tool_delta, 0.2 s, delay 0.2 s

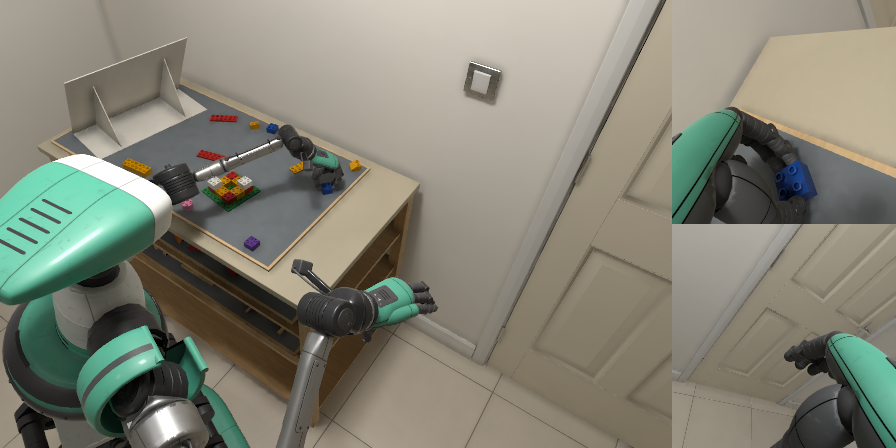R 113 741 482, 22 96 16, 78 -27 56, 96, tips 15 -12 123, 21 106 124, 4 106 125, -13 107 122, -28 104 102. L -7 1039 1143, 0 100 0, -94 0 -34, 27, tips 14 -24 124, 24 -65 126, 6 -66 125, -10 -40 64, -21 -39 58. Base. Camera 1071, 1 73 69, 100 -2 0

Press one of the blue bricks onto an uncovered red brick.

R500500500 L500501493500500500484t503474492i498515495m499512495r500500496l501500496 B500500500
